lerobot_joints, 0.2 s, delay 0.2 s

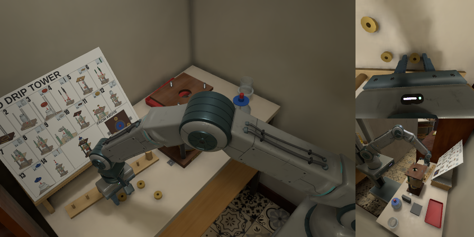R joints -32 57 -5 75 6 49 23, 604 310 15, 0 1 -100, -4 100 1, 40. Torso joints 434. Camera 88 473 844, 54 -46 -70, -69 -72 -7
{"j1.pos": -32.2, "j2.pos": 56.7, "j3.pos": -4.5, "j4.pos": 74.9, "j5.pos": 5.6, "j6.pos": 48.5, "j7.pos": 23.4, "grip.pos": 37, "t1.pos": 434.5}

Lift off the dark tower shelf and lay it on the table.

{"j1.pos": -31.9, "j2.pos": 51.3, "j3.pos": -5.8, "j4.pos": 76.4, "j5.pos": 6.2, "j6.pos": 52.5, "j7.pos": 26.2, "grip.pos": 37, "t1.pos": 434.5}
